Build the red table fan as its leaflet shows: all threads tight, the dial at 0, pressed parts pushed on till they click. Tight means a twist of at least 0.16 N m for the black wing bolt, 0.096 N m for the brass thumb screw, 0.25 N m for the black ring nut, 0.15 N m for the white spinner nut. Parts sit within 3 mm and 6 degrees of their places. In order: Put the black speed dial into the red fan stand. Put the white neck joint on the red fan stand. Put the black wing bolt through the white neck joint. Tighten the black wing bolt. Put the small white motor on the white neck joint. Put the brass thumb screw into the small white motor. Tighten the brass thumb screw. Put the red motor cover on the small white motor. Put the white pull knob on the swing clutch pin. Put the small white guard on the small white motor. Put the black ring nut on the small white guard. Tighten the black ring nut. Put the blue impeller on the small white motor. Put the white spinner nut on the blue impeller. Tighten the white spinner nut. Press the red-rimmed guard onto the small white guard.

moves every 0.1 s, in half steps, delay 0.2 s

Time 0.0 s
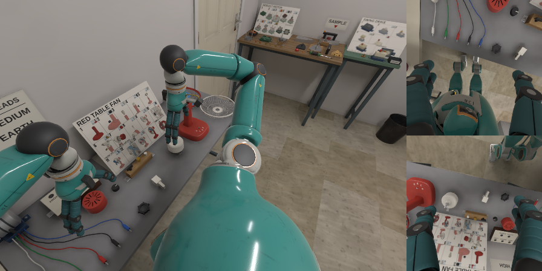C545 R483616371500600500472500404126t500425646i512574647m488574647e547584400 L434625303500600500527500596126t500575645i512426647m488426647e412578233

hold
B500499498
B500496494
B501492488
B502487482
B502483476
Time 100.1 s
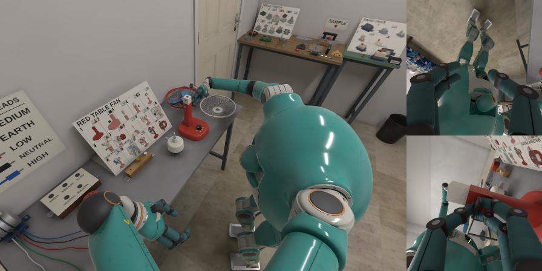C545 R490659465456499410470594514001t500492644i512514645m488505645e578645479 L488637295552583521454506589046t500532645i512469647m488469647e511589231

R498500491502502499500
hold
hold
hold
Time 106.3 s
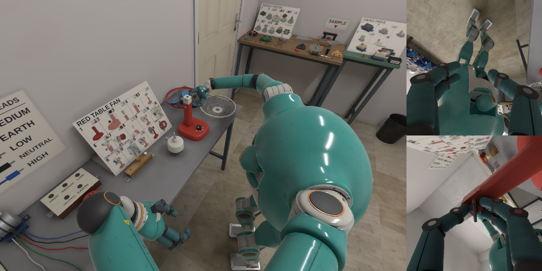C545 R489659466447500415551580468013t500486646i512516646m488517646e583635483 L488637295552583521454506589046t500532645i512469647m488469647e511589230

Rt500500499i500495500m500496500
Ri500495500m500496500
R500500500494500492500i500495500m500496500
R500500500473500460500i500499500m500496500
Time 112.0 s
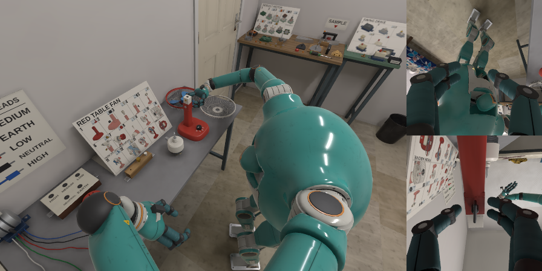C545 R488660465447499415583522449043t500470646i512530646m488529646e580629485 L488637295552583521454506589046t500532645i512469647m488469647e511589230

R503498500557502595500
R500498500556502593500
R500500497558500592500i500499500
R502498499559500593500i500499500
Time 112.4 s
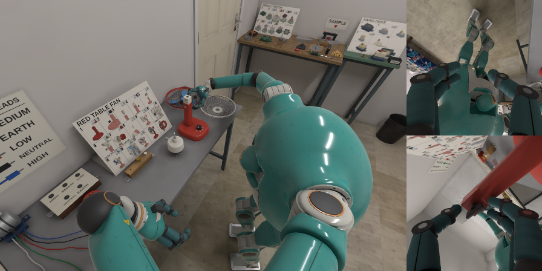C545 R489659466447499415541587473043t500470646i512530647m488529646e583637482 L488637295552583521454506589046t500532645i512469647m488469647e511589230

R502498499557500595500
R502500499556500593500
R502502499556500593500e499538481
R502502499557500595500t500505499i500496500m500496500
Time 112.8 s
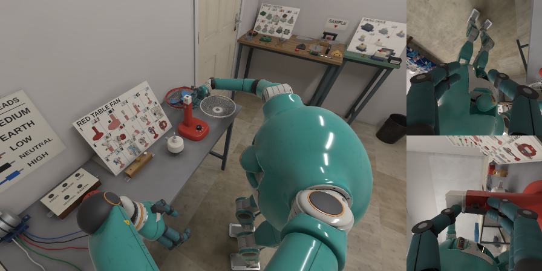C545 R489659465447500415465591522042t500470646i512529646m488529646e584647478 L488637295552583521454506589046t500532645i512469647m488469647e511589230

R500502500557502595500t500506499i500495500m500495500
R502500499552500588500t500506500
R500500500532500554500t500505500i500495500m500495500e489532481
R500500500510500517500t500505500i500495500m500495500
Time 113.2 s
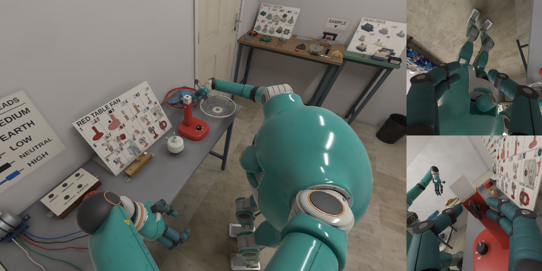C545 R489660465447500415423540549035t500474645i512526646m488526646e583655474 L488637295552583521454506589046t500532645i512469647m488469647e511589230

Rt500505500i500495500e495510494
Rt500505500i500495500m500495500
Rt500505500i500495500m500495500
Rt500505500i500495500
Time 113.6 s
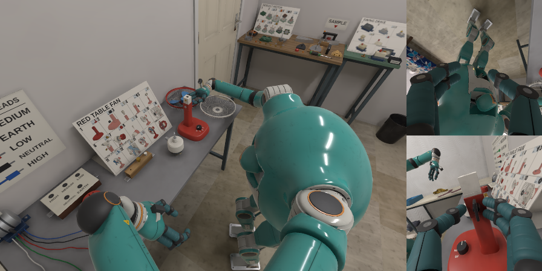C545 R489660465447499415417523551022t500481645i512520646m488520646e582658472 L488637295552583521454506589046t500532645i512469647m488469647e511589230

Rt500505500i500495500m500495500
Rt500505500i500495500m500495500
Rt500505500i500495500
Rt500505500i500495500m500501500
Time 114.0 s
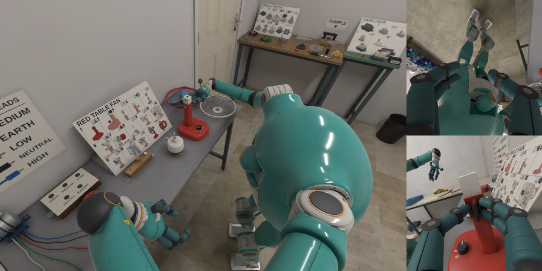C545 R489660465447499415417524551012t500486645i512515647m488516646e582658472 L488637295552583521454506589046t500532645i512469647m488469647e511589230

R500500500t500505500i500495500m500501500
Rt500499500i500495500
Rt500508496i500494497m500493497
Rt500517491i500487494m500485495
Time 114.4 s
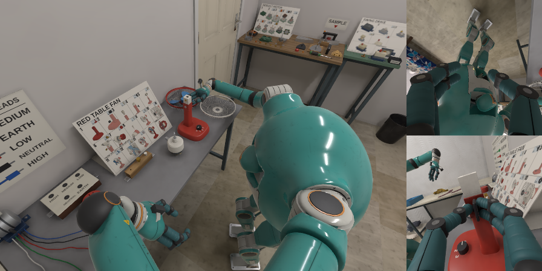C545 R489660465447499415417524551007t500489646i512511647m488516647e582658472 L488637295552583521454506589046t500532645i512469647m488469647e511589230

R500500500499500498500t500526485i500481490m500479491
Rm500481492
Rm500481492
Ri500481490
hold
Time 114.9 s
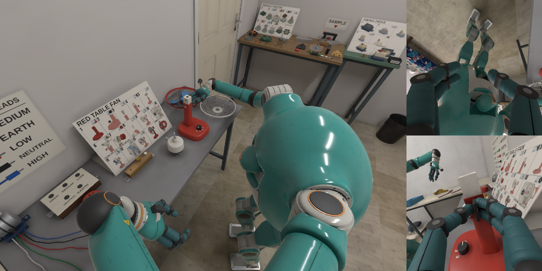C545 R489660465447499415418524551003t500491645i512509646m488513646e582658472 L488637295552583521454506589046t500532645i512469647m488469647e511589230

hold
R500500500499500498500
R500500500491500484500
R500500500470500450500
R498500501452500421500
R498500501444498410500
R498500501442498408500
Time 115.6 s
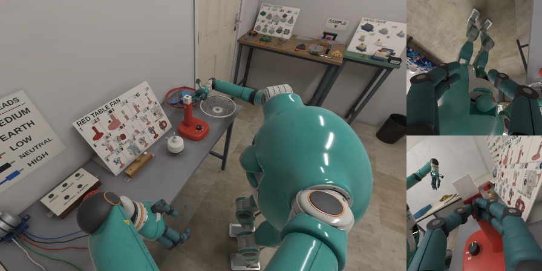C545 R489659465447500415432560542003t500491645i512509646m488513646e583654474 L488637295552583521454506589046t500532645i512469647m488469647e511589230

R498500501443500405500
R500502500443500405500e505454524
R499502498443500405500
R499502498443498405500
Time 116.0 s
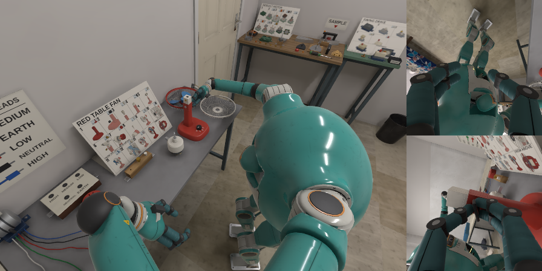C545 R489659465447499415492600504003t500491645i512509646m488513646e584645479 L488637295552583521454506589046t500532645i512469647m488469647e511589230

R499504498443498405500
R499504498443498405500
R500504497443500405500
R500504497443500405500
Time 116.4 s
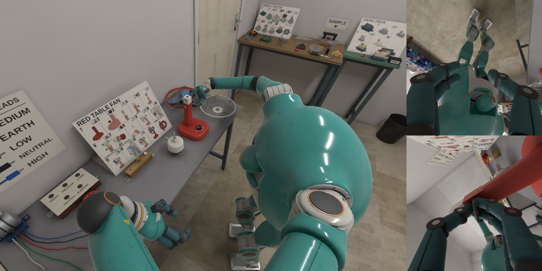C545 R488659466447499415564566460002t500491645i512509646m488513646e583636483 L488637295552583521454506589046t500532645i512469647m488469647e511589230

R500504497443498405500
R500504497443498405500
R502504496443498405500
R502504496441498407500
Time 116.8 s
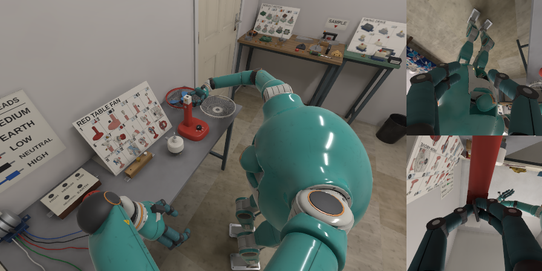C545 R488660466447500415585498447002t500491645i512509646m488513646e580628485 L488637295552583521454506589046t500532645i512469647m488469647e511589230

R502504496441498407500
R502502496444498407500
R504502495444498407500
R504502495443498405500
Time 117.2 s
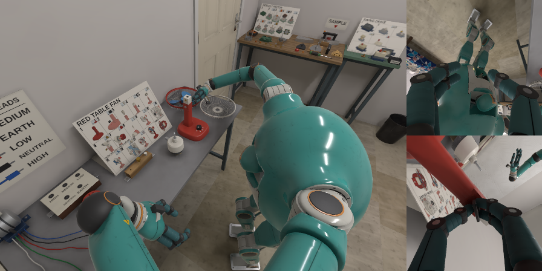C545 R488660466447499415556425465002t500491645i512509646m488513646e577622486 L488637295552583521454506589046t500532645i512469647m488469647e511589230

R502502496443498405500
R502500496441498407500
R502500496441498407500
R502500496441498407500
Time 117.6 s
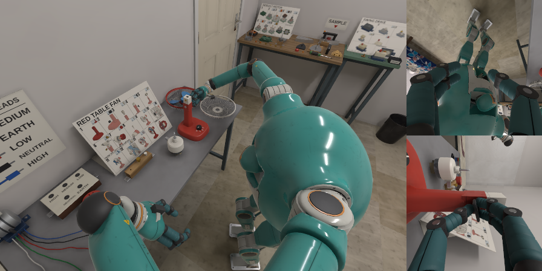C545 R489660465446500416490401507002t500491645i512509646m488513646e574617486 L488637295552583521454506589046t500532645i512469647m488469647e511589230

R502500496444498407500
R500500497444498407500
R500500497443498405500
R500500497443498405500
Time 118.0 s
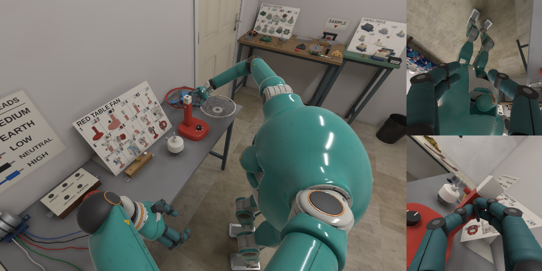C545 R489660465447500415431442543002t500491645i512509646m488513646e572613486 L488637295552583521454506589046t500532645i512469647m488469647e511589230

R499500498441498407500
R499500498451500420500
R499502498475500456500
hold
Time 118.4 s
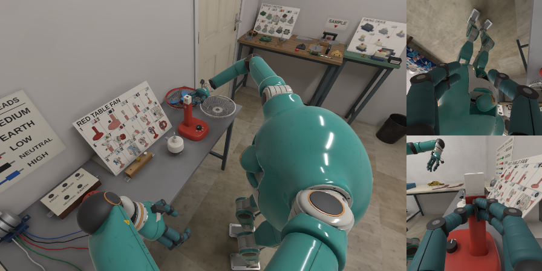C545 R489659465447499415416517552002t500491645i512509646m488513646e570611486 L488637295552583521454506589046t500532645i512469647m488469647e511589230

hold
R499504498500500500500t500520489i500484492m500483493
Rt500509496i500493497m500493497
Rt500499500i500501500m500501500
R499502498500500500500t500498500i500502500m500502500
Rt500497500i500503500m500503500
Rt500497500i500504500m500504500
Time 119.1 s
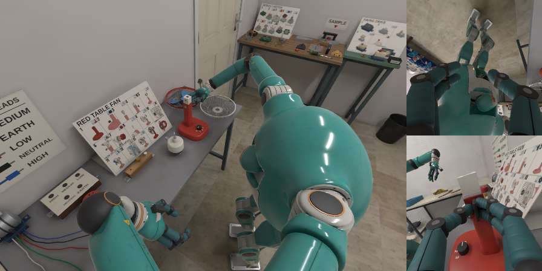C545 R489659465447500415418524552007t500489645i512511646m488515646e570610486 L488637295552583521454506589046t500532645i512469647m488469647e511589230

R499502498t500488500i500512500m500510500
R499502498500500500500t500478500i500519500m500516500
Rt500476499i500515500m500515500
R499498498502500506500t500489500i500510500m500513500
R500500500522500541500t500499500i500503500
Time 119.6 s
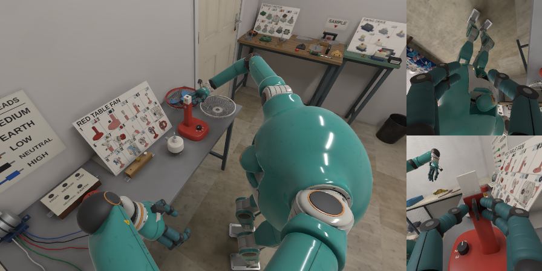C545 R489660465447500415418524552040t500470645i512527646m488528646e570611486 L488637295552583521454506589046t500532645i512469647m488469647e511589230

R500502500547500577500m500499501
R500502500558500592500m500496500
R498502501559502593500m500495500
R498502501557502595500
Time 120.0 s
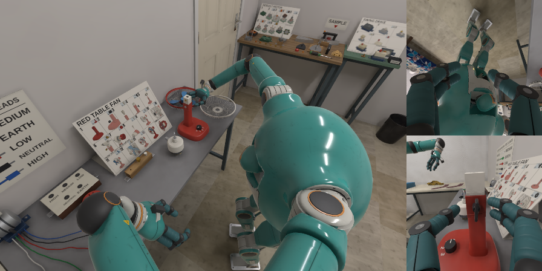C545 R489660465447499415417479552046t500468645i512530646m488533647e571613486 L488637295552583521454506589046t500532645i512469647m488469647e511589230

R500502500557500595500e503510500
R498500501557500595500
R498500501557500595500
R498500501557502595500
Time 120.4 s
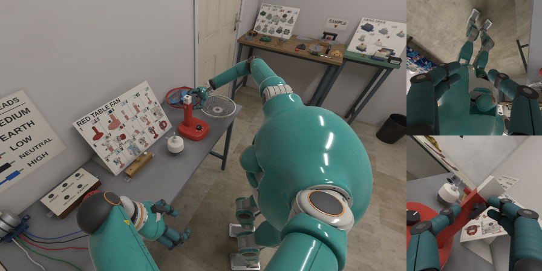C545 R489660465447499415458413527044t500469645i512530646m488530646e572615486 L488637295552583521454506589046t500532645i512469647m488469647e511589230

R497500500556502593500t500501500
R497500500556502593500t500501501
R497500500557502595500
R497498500557500595500
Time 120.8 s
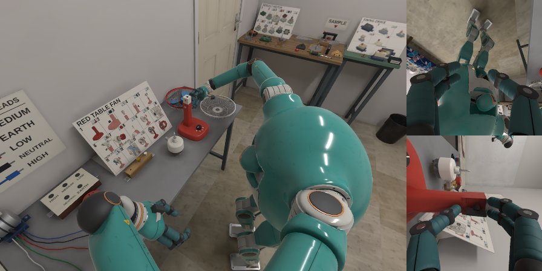C545 R489660465447499415535409479043t500470645i512530646m488530646e575619486 L488637295552583521454506589046t500532645i512469647m488469647e511589230

R498498501557500595500
R498498501557502595500
R500498500556502593500
R500498500558502592500
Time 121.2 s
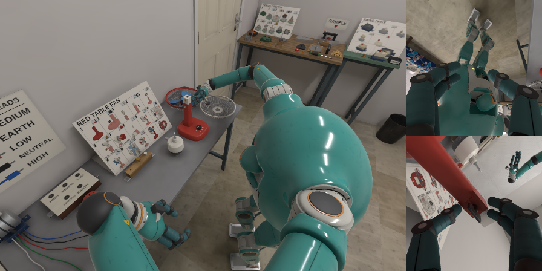C545 R488660465447499415578460452043t500470646i512530646m488530646e579626486 L488637295552583521454506589046t500532645i512469647m488469647e511589230

R500498500557502595500
R502498499557500595500e511532492
R502498499556500593500
R502498499556502593500
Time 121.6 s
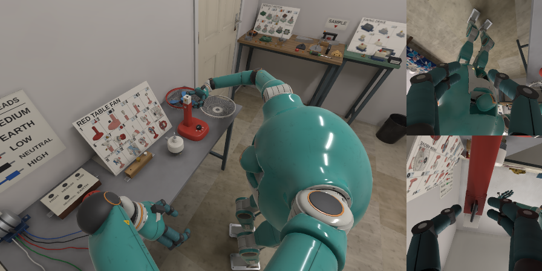C545 R488660465447499415577542452043t500470646i512530646m488530646e582633484 L488637295552583521454506589046t500532645i512469647m488469647e511589230

R501498502557502595500i500499500
R500498500557500595500
R502500499556500593500
R502500499556502593500e504538482
